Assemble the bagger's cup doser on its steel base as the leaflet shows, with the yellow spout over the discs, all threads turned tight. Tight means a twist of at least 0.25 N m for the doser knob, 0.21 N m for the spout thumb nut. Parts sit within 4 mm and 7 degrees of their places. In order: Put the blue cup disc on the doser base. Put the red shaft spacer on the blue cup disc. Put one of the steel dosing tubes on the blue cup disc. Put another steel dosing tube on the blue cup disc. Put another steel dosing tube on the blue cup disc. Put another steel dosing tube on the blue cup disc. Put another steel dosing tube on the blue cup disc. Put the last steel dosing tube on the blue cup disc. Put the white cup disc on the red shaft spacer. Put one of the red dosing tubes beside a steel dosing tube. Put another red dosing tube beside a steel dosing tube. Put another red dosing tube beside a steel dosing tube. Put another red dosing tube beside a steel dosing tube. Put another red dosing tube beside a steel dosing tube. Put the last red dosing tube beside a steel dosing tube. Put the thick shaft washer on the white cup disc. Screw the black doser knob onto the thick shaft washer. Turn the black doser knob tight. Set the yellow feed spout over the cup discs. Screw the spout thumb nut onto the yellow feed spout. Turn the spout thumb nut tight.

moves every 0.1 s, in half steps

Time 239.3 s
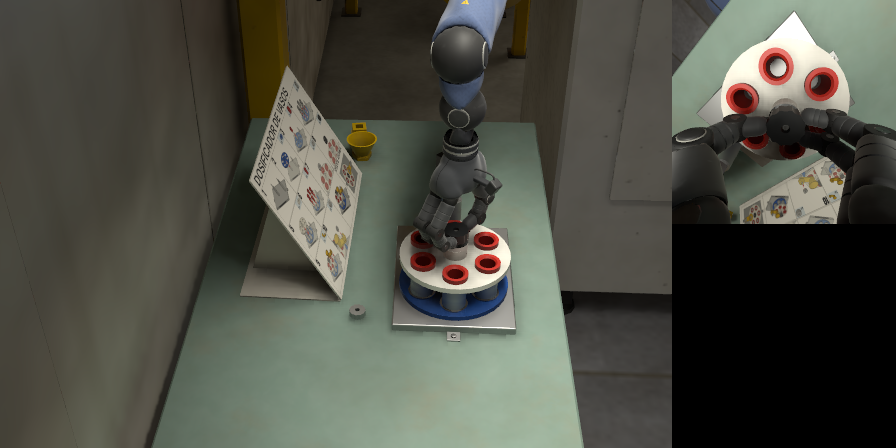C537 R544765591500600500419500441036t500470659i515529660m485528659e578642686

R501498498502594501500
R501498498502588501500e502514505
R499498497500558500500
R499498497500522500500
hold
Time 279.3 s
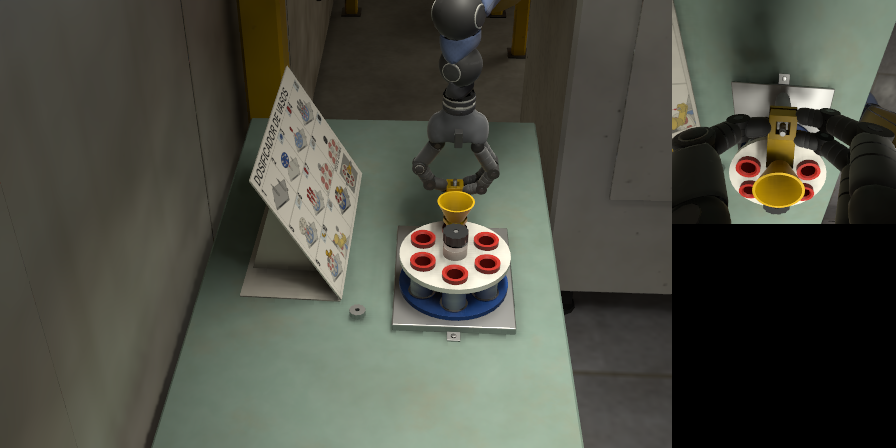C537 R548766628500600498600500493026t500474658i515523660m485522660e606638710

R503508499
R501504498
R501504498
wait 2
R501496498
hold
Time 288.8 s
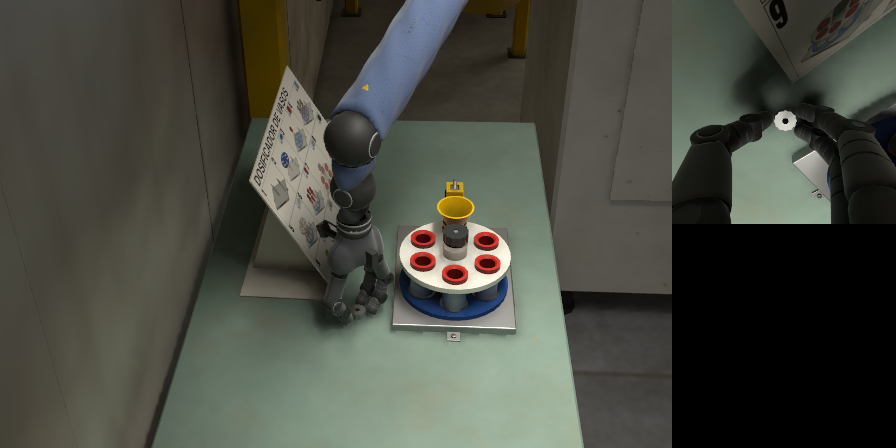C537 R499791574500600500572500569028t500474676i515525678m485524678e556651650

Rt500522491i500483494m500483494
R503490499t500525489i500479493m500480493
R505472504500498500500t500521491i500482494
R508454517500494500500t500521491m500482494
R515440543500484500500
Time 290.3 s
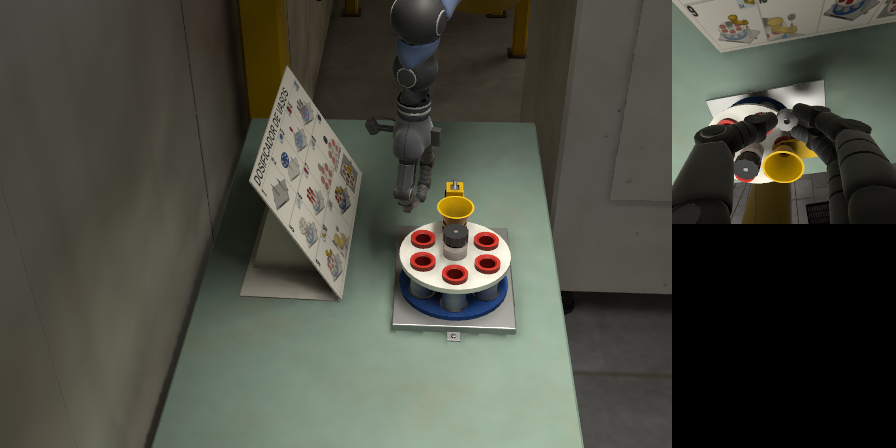C537 R528757614498600500529500596017t500480674i515520677m485520677e587622692

R580460551501474498500
R577466547501478498500
R567476540501482498500
R548490529
R527504517
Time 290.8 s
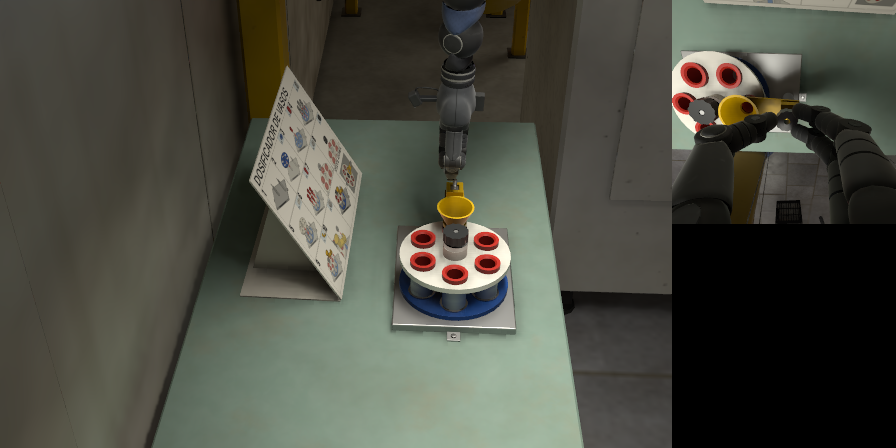C537 R546750626498600500511500599017t500480674i515520677m485520677e604617706

R511510505
R503510499
R502506496501498498500
R504502497
hold
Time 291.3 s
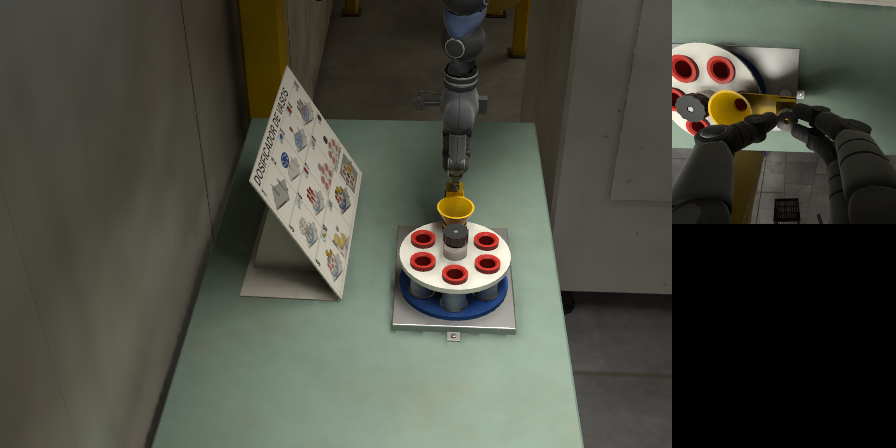C537 R547753627499600500511500599017t500480674i515520677m485520677e604618706

hold
hold
hold
hold
R502498496
R500498496
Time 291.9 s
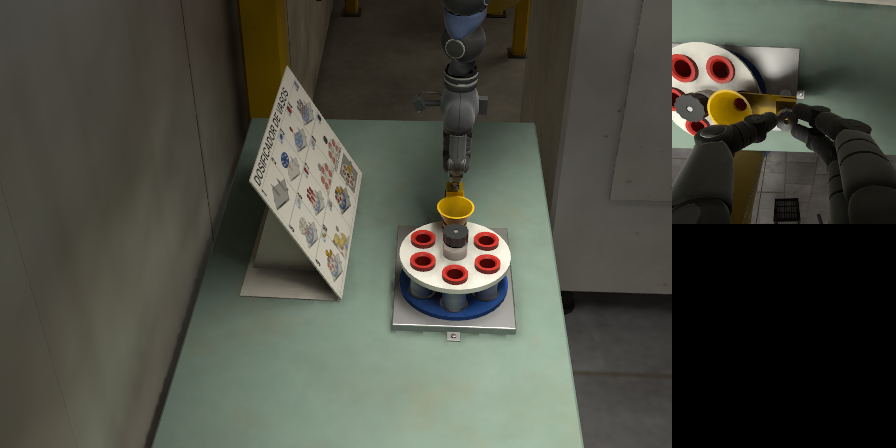C537 R547753627499600500511500599017t500480674i515520677m485520677e604619706

R499498497
R501498498
hold
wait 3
R501500498
R501504498
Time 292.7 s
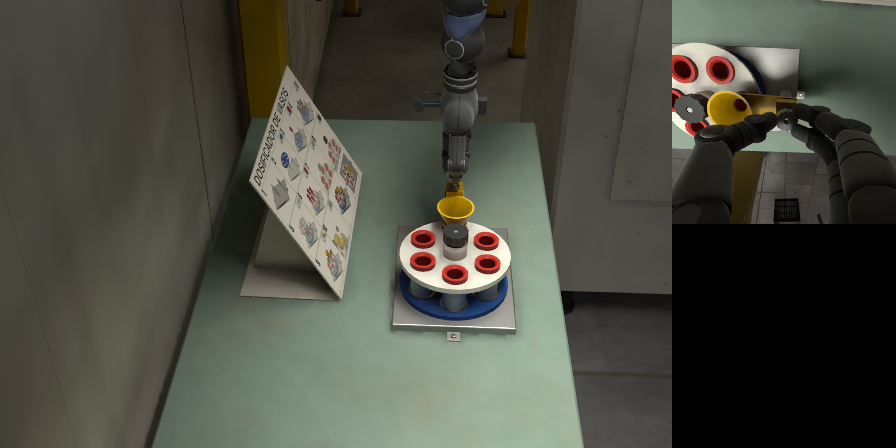C537 R547753627499600500511500599017t500480674i515520677m485520677e604619706

R502506496
R502506496
R501504498e497500496
R501504498e497498496
R502504496e501510503
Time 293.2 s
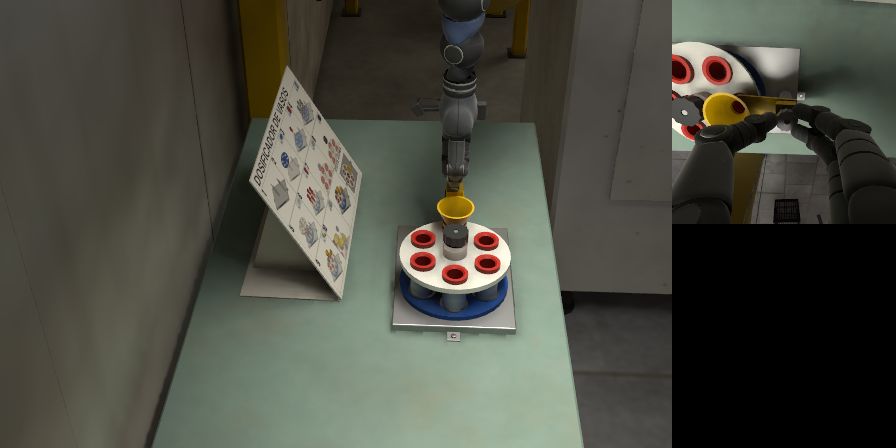C537 R547756627499600500511500599017t500480674i515520677m485520677e603619705

R501506498t500520491m500481492e505522509
R501506498e506532511
R501504498e505530509
R501504498e504522506
R501500498e503516504
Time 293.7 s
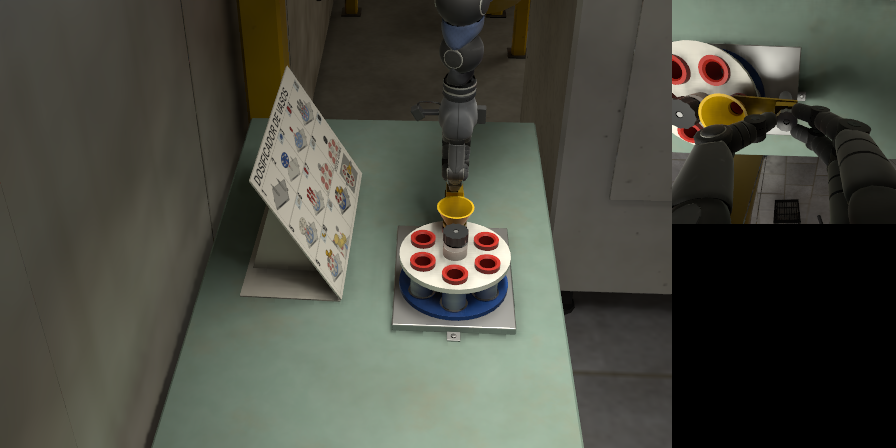C537 R547757627499600500511500599017t500480675i515519676m485520676e603625707

R501496498e502500501
hold
hold
hold
hold
hold
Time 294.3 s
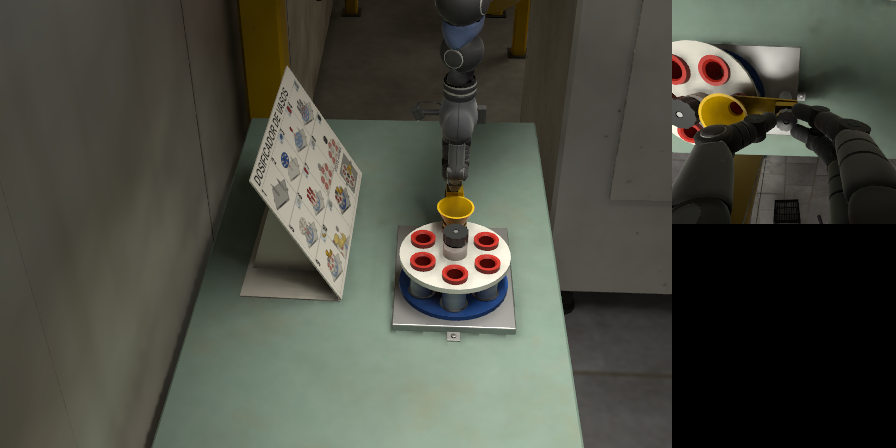C537 R547757627499600500511500599017t500480675i515519676m485520676e603624707

R501498498500542500500
R501498498500582500500
R503496499500596500500e507516508
R504496500500596500500
R504496500500598500500
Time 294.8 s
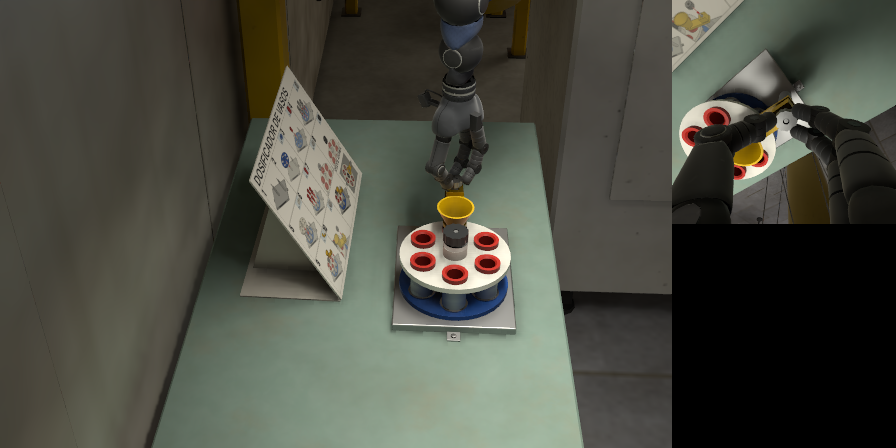C537 R547757627500600500577500564017t500479675i515519676m485519676e604627708

R504496500500598500500e509514509
R507496499500596500500
R507496499500596500500
R507496499500596500500t500522491m500484494e509516509
R505496498500596500500
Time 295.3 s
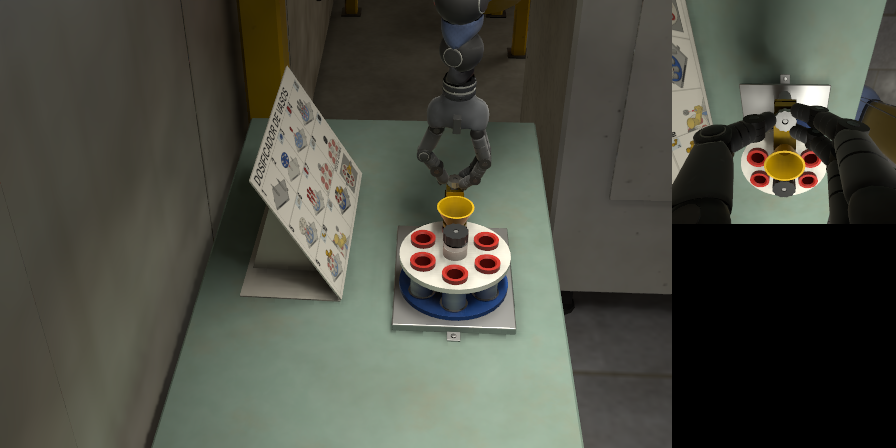C537 R547757628499600500597501478017t500478675i515518676m485519676e606631709

R506496496500596500500e505512504
R504496495500596500500
R504496495500594500500
R504496495500592500500e505514504
R504496495500592500500
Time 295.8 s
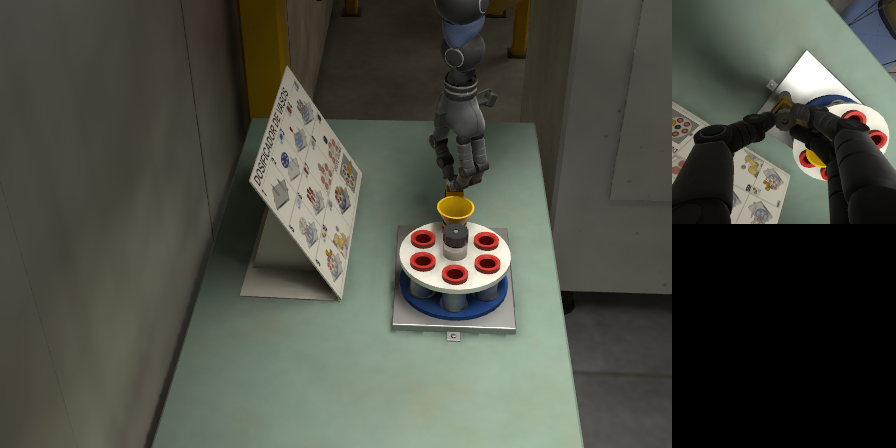C537 R547757628499600501543501410017t500478675i515517676m485519676e607634710

R503496495498592499500t500523490i500487495e506512505
R502496496498592499500
R502496496500592500500
R502496496500594500500e505508504
R500496496500594500500
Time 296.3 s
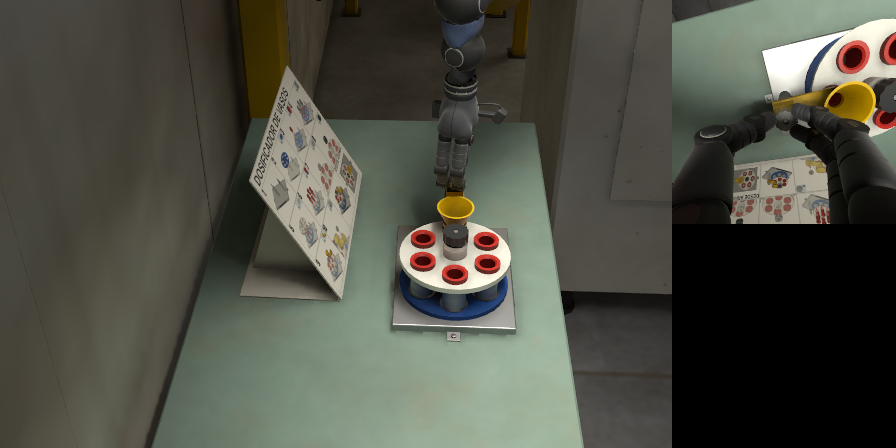C537 R548757628499600500458500409017t500479675i515518677m485519677e607637711

R500496496500592500500
R500496496500592500500e507514508
R499496497499592502500
R499496497500594500500e506510505
R499496497500594500500
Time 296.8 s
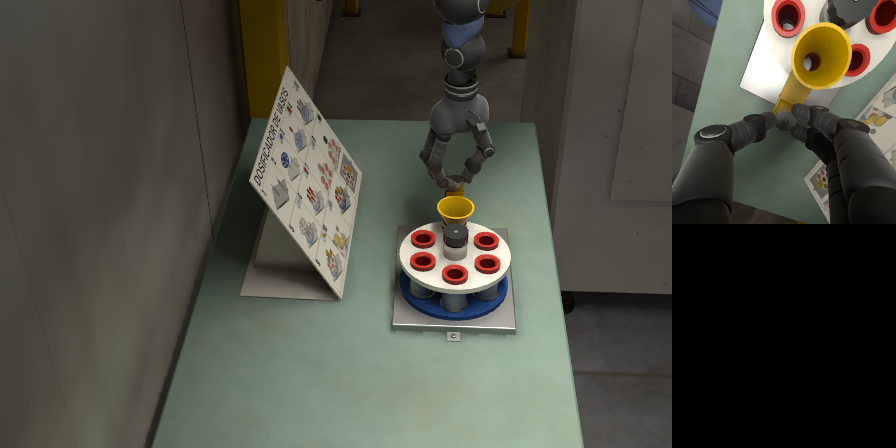C537 R548758628500600500403500475017t500479675i515518677m485519677e608640711

R498496499502592501500
R498496499502588501500
R498496499500558500500
Re504496502
hold
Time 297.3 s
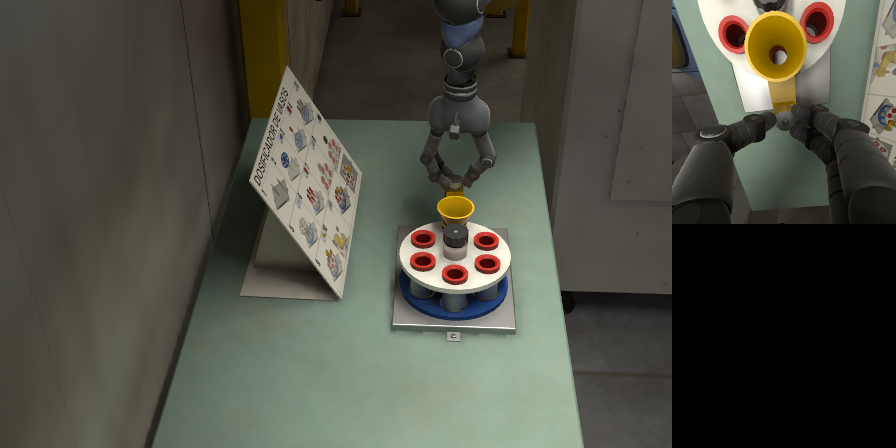C537 R548758627500600500404500527017t500479675i515518677m485519677e608642712

R497496501501500503500
hold
hold
R501498498500500500500
hold
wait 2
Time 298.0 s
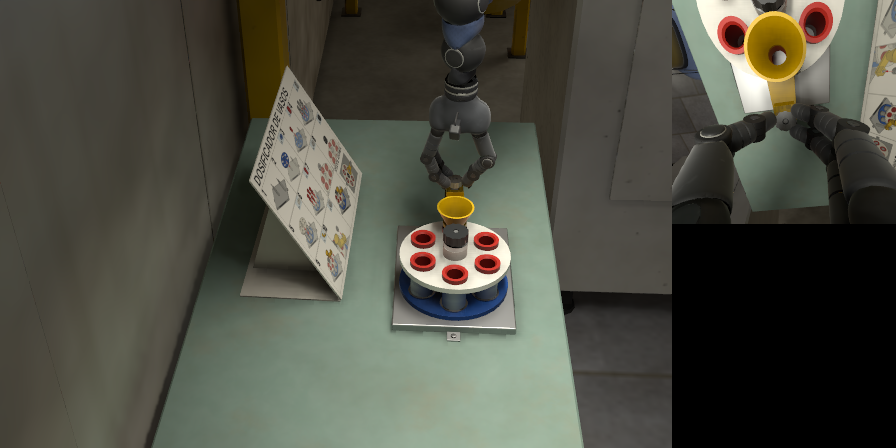C537 R548758627500600500404500528017t500479675i515518677m485519677e608642712

R502496496500500500500
hold
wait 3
R500496500502498501500t500512495i500493497m500491497e502496501
R499496502502496501500t500499500i500499500m500499500e500482500
Rt500499500i500501500m500502500e497478496
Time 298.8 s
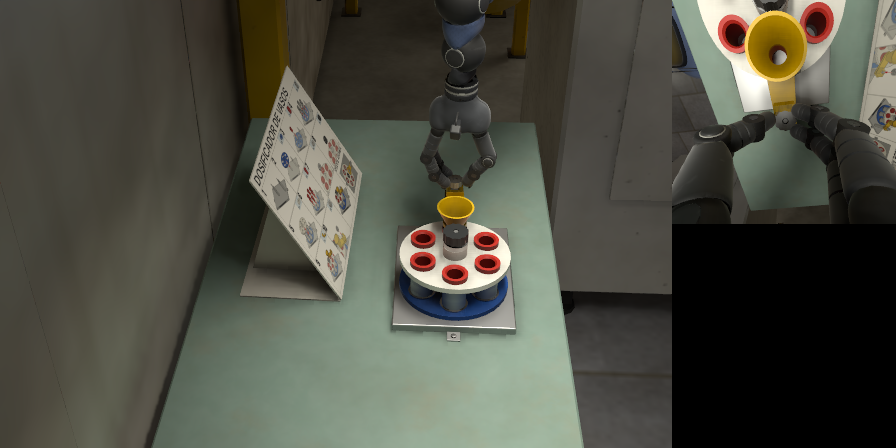C537 R548757628499600500403499526020t500476676i515519677m485519677e608640711

R498496499500498500500t500498500i500503500m500503500
R500498500500498500500m500503500e504494502
R500498500500492500500t500500499e502494501
R501496498500458500500e499494497
R502496496500424500500m500501500
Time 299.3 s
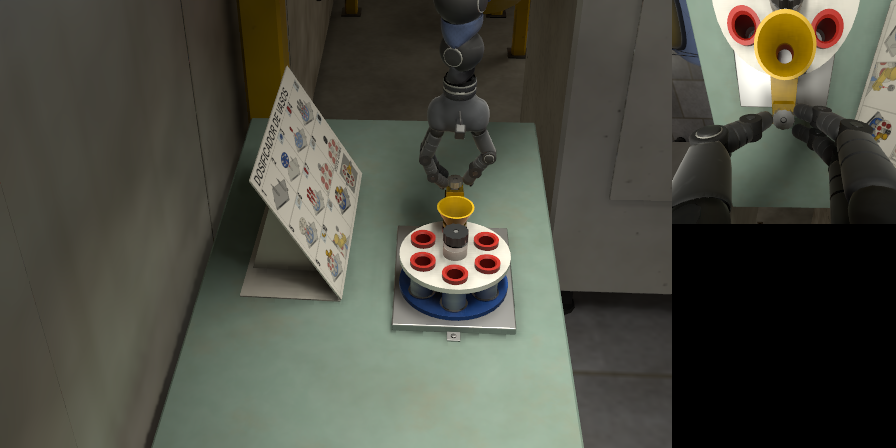C537 R547757628500600500400500504025t500474675i515522677m485522677e607636711

R504498497500408500500
R503496499500406500500e501492498
R501498498502406501500
R502496496502406501500e500490500
R502496496500408500500
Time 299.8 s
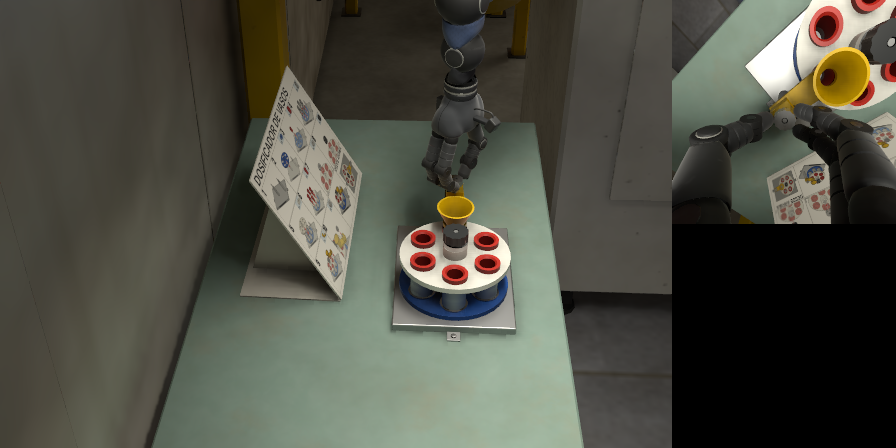C537 R547757628499600501434500424025t500475675i515522677m485523677e606634710

R502498496500408500500e502490501
R502498496500406500500
R501496498500406500500e499488497
R501496498500406500500t500501500
R502498496502406501500
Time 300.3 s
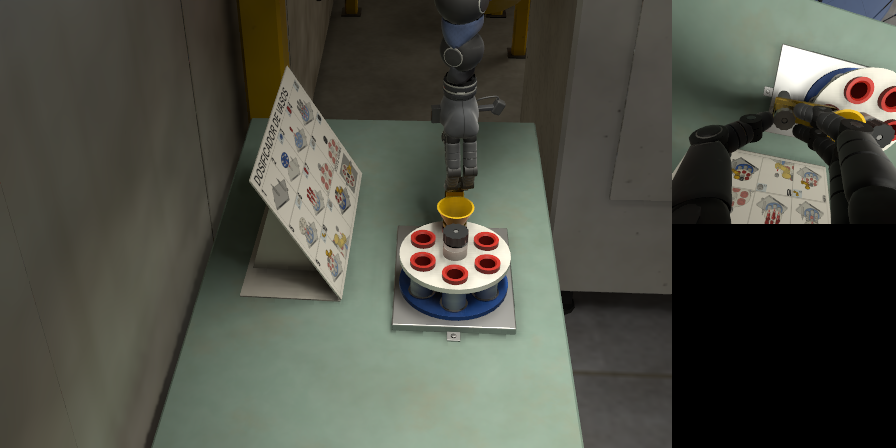C537 R547757628499600500518500402025t500475675i515522677m485523677e606630709

R504498497502406501500e497490496
R502496496500406500500
R502496496500408500500e505506504
R501498498500410500500
R501498498500408500500t500501500
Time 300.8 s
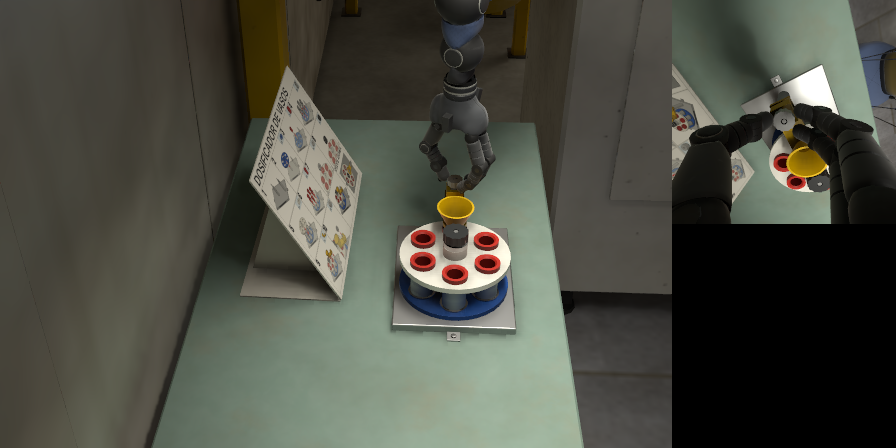C537 R547757628500600500587500451025t500475675i515522677m485523677e605629709

R502496496502406501500e497490496
R502496496502406501500
R502496496500406500500e501486498
R504498497500406500500
R503498499500406500500
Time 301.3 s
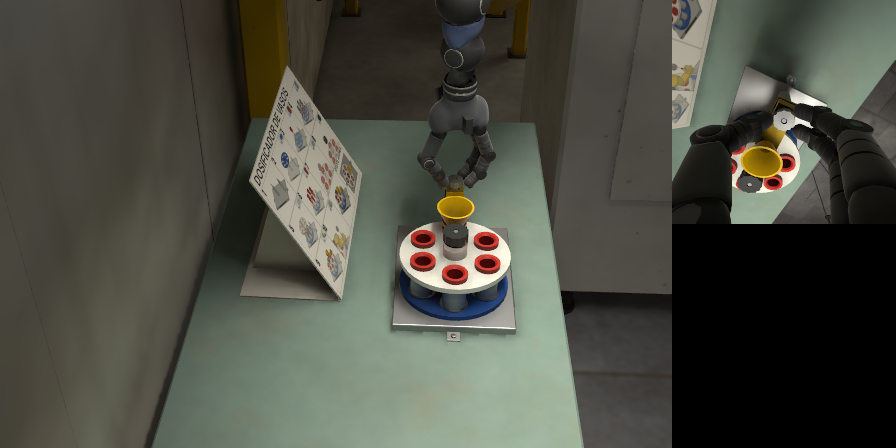C537 R547757628499600501593500538025t500474676i515522677m485523677e604626708

R504498497500406500500e499490497
R504496497500406500500
R502496496500406500500e499488497
R502496496500406500500t500502499
R501496498500406500500e499488497
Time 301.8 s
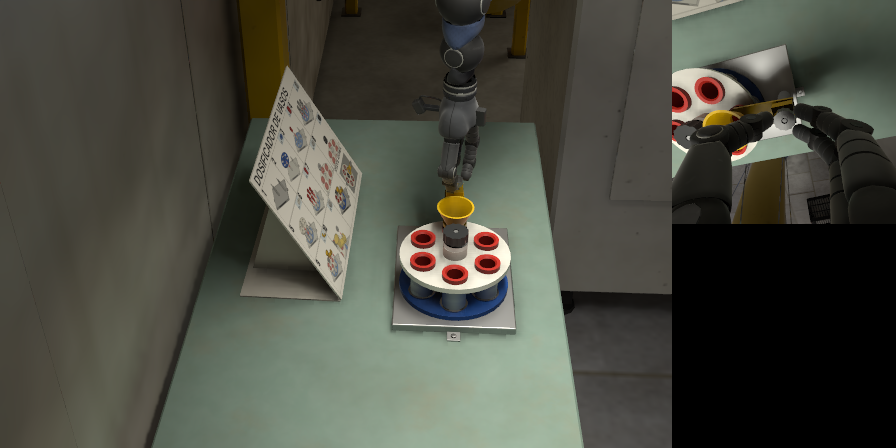C537 R547757628500600500528500596025t500475675i515522677m485523677e603622706

R503498499500408500500
R503498499500408500500e501486498
R503498499500406500500
R502496496500406500500
R502496496500408500500e496488494
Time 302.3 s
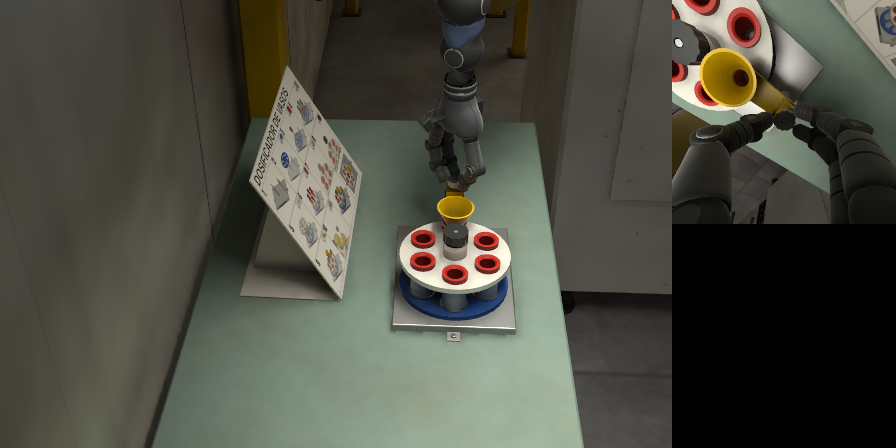C537 R547757628500600500444500583025t500475675i515522677m485523677e602618705

R501498498500434500500t500501500
R501496498500472500500
hold
hold
Rt500498501i500501501m500501501
R503498499502502501500i500498501m500497501e507522512
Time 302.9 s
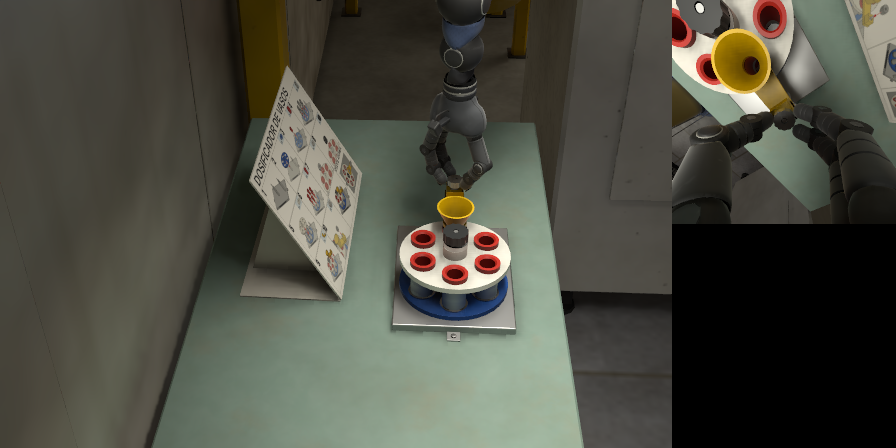C537 R547757628500600500428500569026t500474676i515522677m485523677e602616704

Rt500498501m500497501e510530516
R503498499500502500500i500497500m500496500
Rt500504499m500499499e506516507
R502496496500510500500t500512496i500493497m500493497
R502498496500542500500t500520493i500486495m500487495
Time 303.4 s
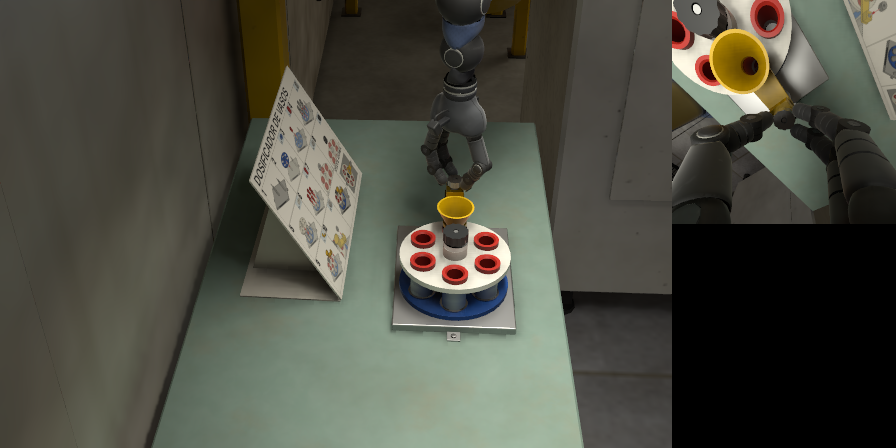C537 R548757628500600500430500572022t500475676i515520678m485519677e603621706

R501498498500576500500t500515495i500489496m500491497
R501496498500592500500i500489496e506514507
R501496498502594501500t500516494i500488496m500491497
R501496498502594501500t500519493i500486495m500489496
R502496501500594500500t500521491i500485494m500487495e509514509
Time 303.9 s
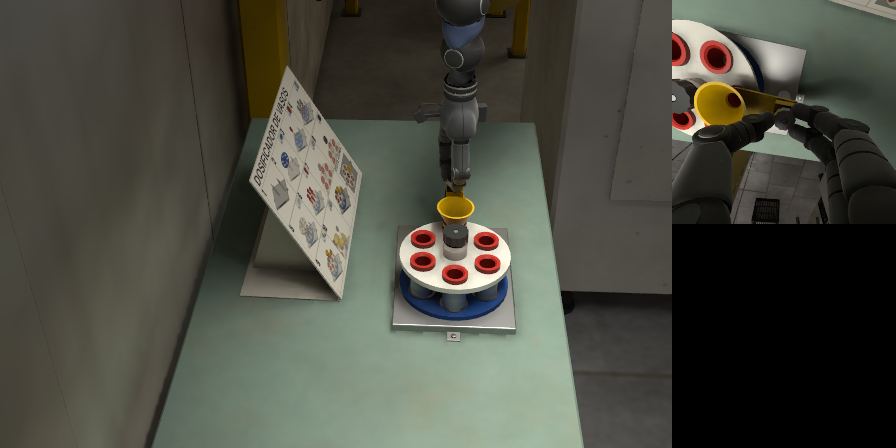C537 R547758628500600501504499600018t500477676i515518677m485517676e604625707

R502496501500594500500
R502496501500594500500
R502496501500594500500m500488495
R502496501502596501500t500520492i500486495e506512507
R503496499502594501500
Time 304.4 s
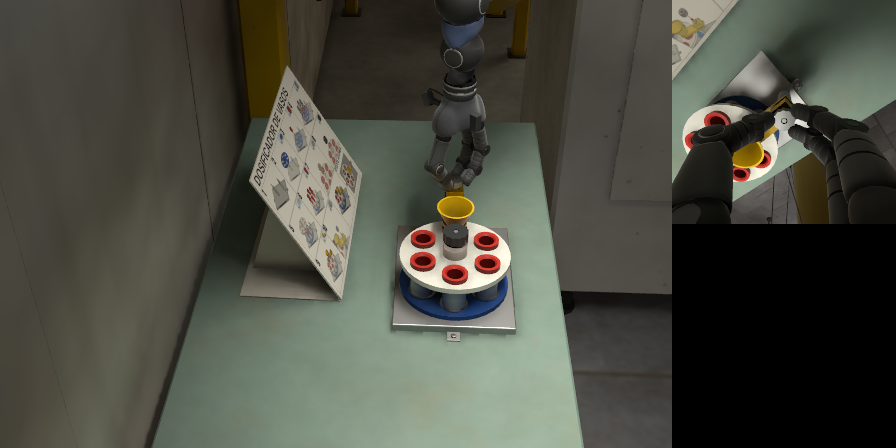C537 R547758628499600500581500559018t500477676i515517677m485517676e605629709

R503496499500594500500e505510504
R502496501500592500500e502498501
R504496500500592500500
R504496500500592500500t500519492i500487495m500489496e504508502
R504496500501594498500
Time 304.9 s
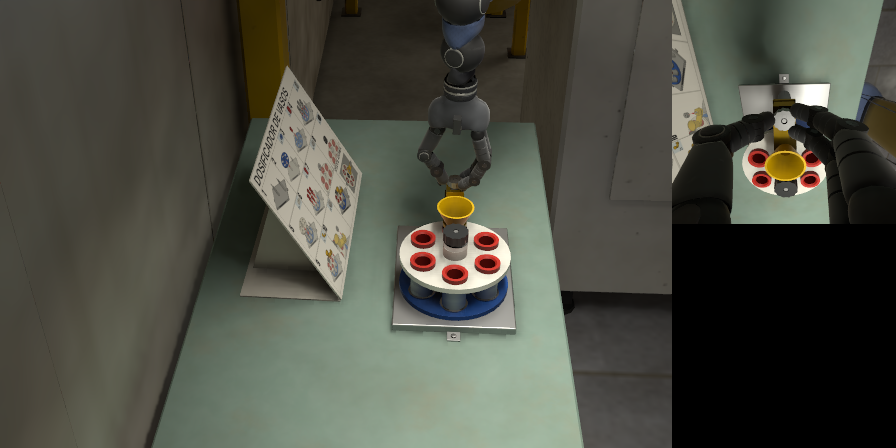C537 R547758628499600500597501475018t500477676i515517677m485517676e606630709

R503496499501594498500i500488495
R503496499500594500500e505514504
R504496500500594500500
R504496500500594500500
R503496499500594500500e504512502
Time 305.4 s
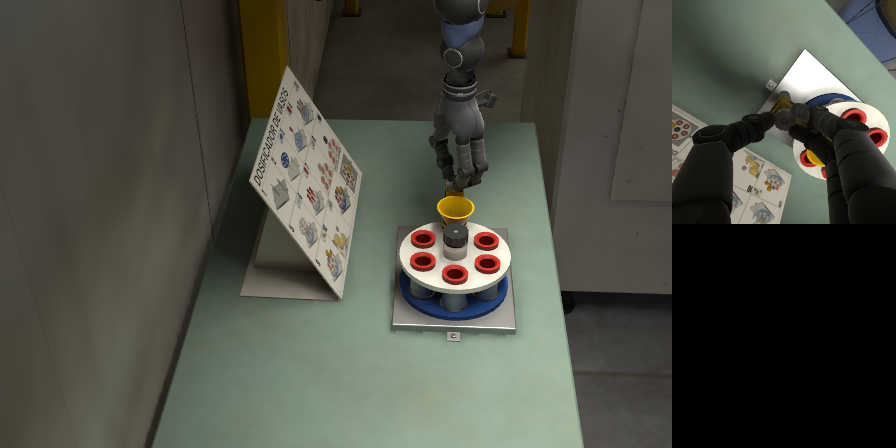C537 R547758628499600500541500409018t500477675i515518677m485517677e607634710

R504496497500594500500
R504496497500594500500
R504496497501594498500i500486495m500487495e501510503
R504496497501594498500
R504498497500594500500
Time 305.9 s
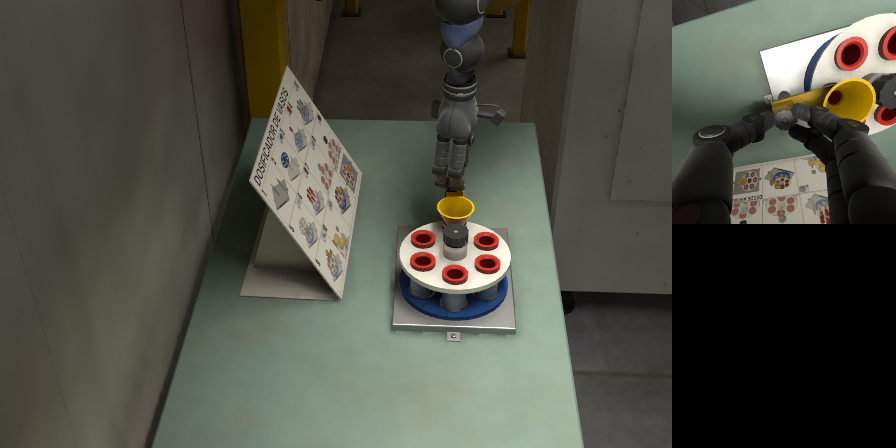C537 R547758628500600500454500411018t500477675i515518677m485517677e607636711

R503496499502594501500e506516505
R503496499502594501500e502510501
R501496498500594500500
R501496498500594500500e505510504
R501496498500594500500
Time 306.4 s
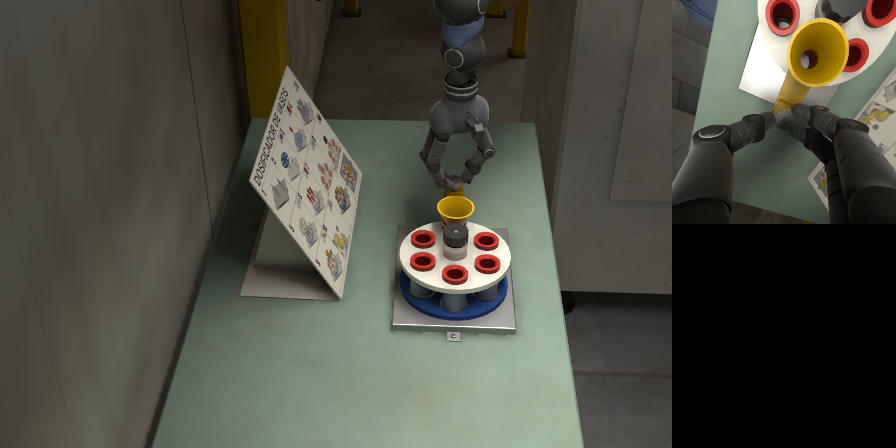C537 R548758628499600500402499480018t500478675i515519677m485517677e608639711

R501498498500594500500e505508504
R500496500500566500500
R500496500500528500500
hold
hold
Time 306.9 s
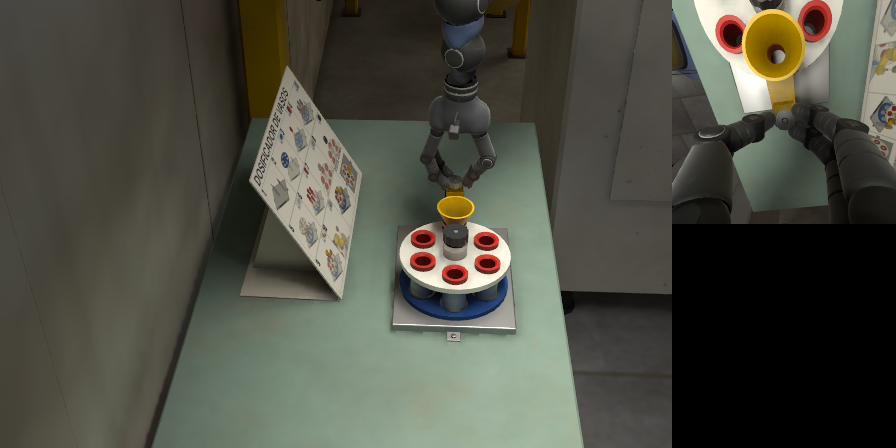C537 R548758628499600500404499528018t500477675i515519677m485517676e608640712

R501498498500500500500
hold
hold
hold
Rt500513495i500489496m500491497e500490500
R500496500502496501500t500505499i500496499m500497499
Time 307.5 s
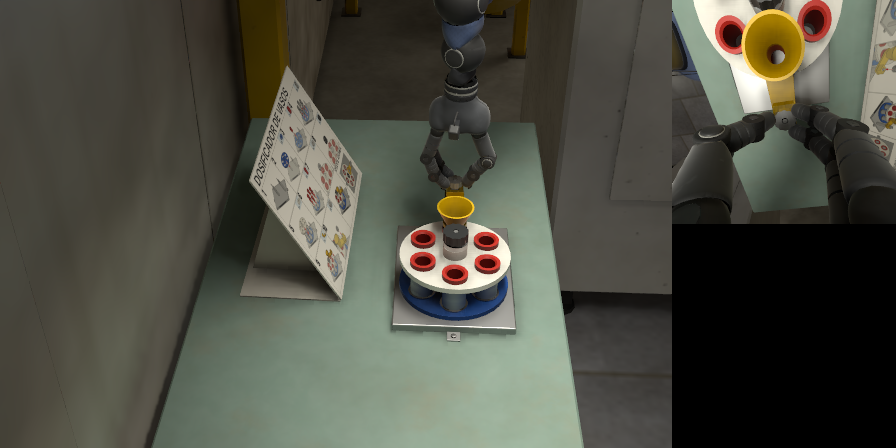C537 R548758628499600500404499529018t500477675i515519677m485517677e608640712

Rt500499500i500501500m500501500e497484496
R501496498501490498500t500499500i500502500m500502500e495482496
R501498498501458498500t500498499i500503500m500503500e498484499
R501498498500422500500
R503496499500408500500m500502500e502490501
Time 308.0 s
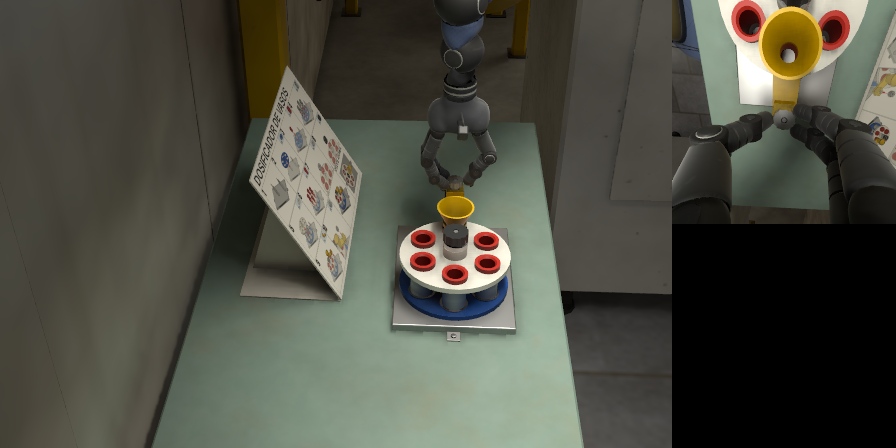C537 R547758628500600500400500497024t500474675i515522678m485520677e607635711

R504496497500406500500i500502500m500502500
R502496496500406500500t500501501i500503500m500503501e499488497
R502498496500406500500
R501496498500406500500m500503500e502490501
R501496498500406500500t500499500i500501500m500503500
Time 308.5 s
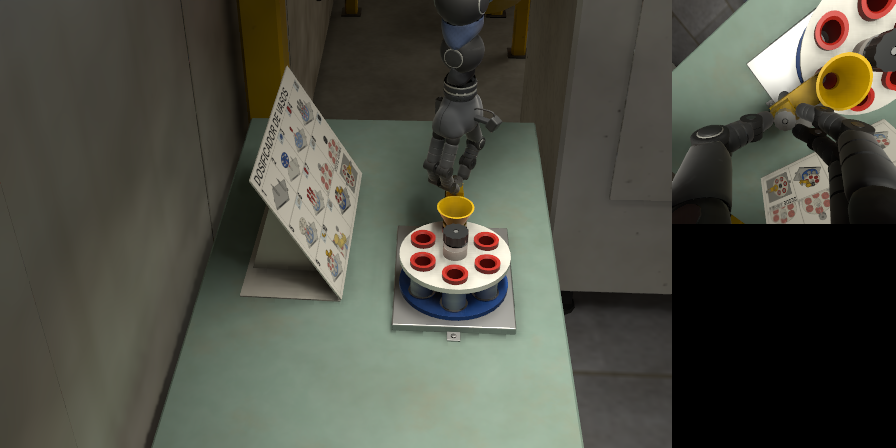C537 R548758628500600500440500420027t500475676i515525678m485523677e606632710

R502496496502406501500t500498500i500501500e495490496
R502498496502406501500m500502501
R502498496500406500500t500499501e499488497
R504498497500408500500
R501496498500408500500e505508504
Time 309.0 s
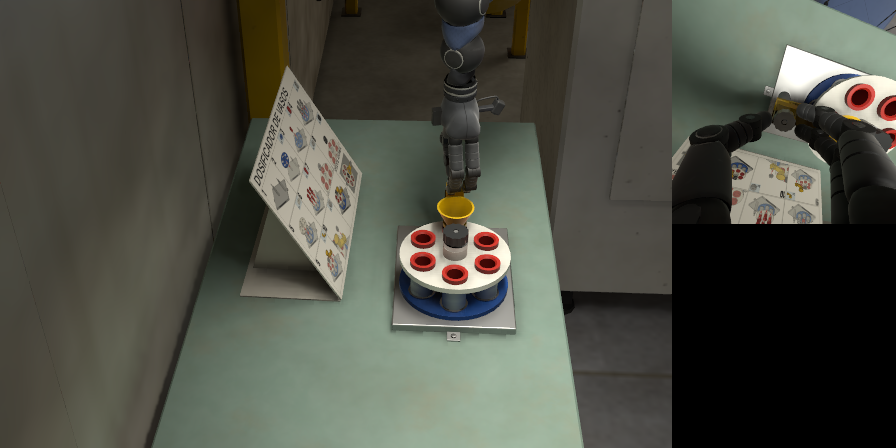C537 R548758628500600501525501403031t500473677i515526678m485526678e605628709

R501496498500410500500
R503498499500408500500
R502498496500406500500e497488496
R502496496502406501500
R502496496502406501500
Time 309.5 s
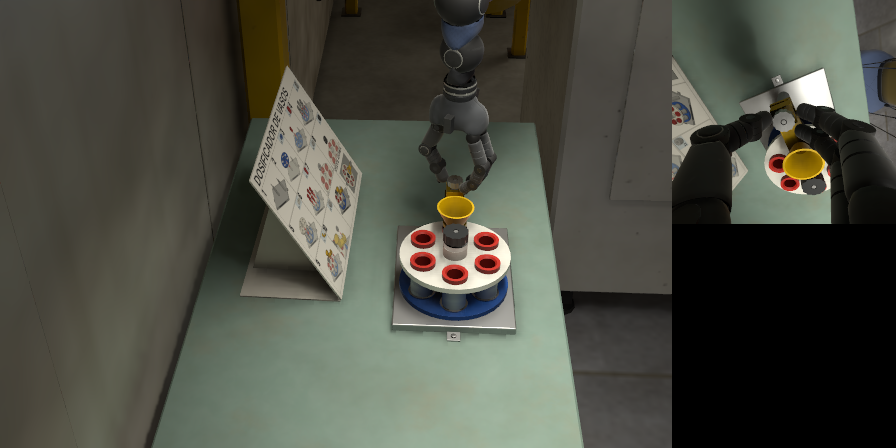C537 R547758628500600501591501458031t500473677i515526678m485526678e604627708

R503498499500406500500e501490498
R501498498500408500500
R501496498500408500500
R502496496500406500500e499490497
R502498496500406500500
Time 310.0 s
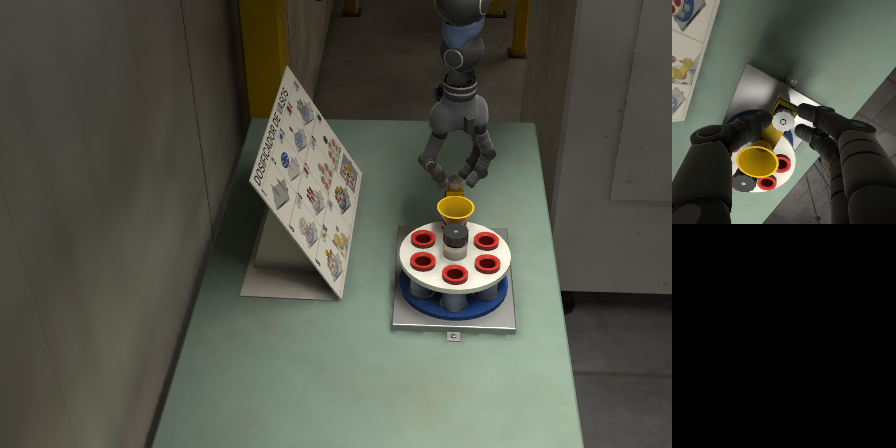C537 R547758628500600501590500544031t500473677i515526678m485526678e603624707

R502498496500406500500e499486497
R502496496500406500500
R504496497500406500500e501486498
R503498499500406500500
R503496499500406500500e501488498
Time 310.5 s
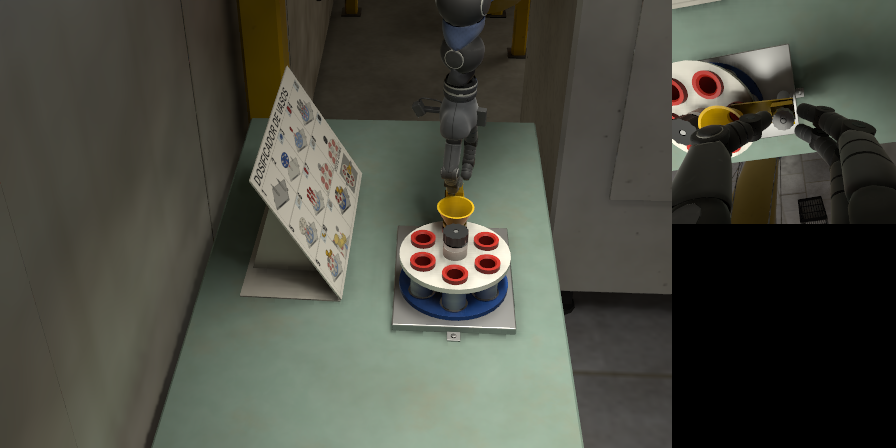C537 R548758628500600501521499598031t500473677i515526678m485526678e602619705

R502496496500406500500
R502496496500406500500e498486495
R502498496500406500500
R501496498500408500500e498486495
R501496498500434500500
